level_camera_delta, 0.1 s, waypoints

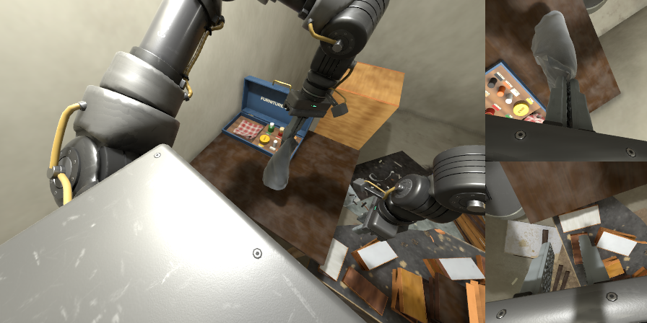R 351 504 122, 0 100 0, 64 0 77, 31. L 150 358 359, -22 97 -13, -95 -25 -21, 2. Head 42 55. Camera 719, 0 82 57, 100 0 0

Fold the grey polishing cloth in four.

R493500511500497500500 L506499498501501500503 E499500
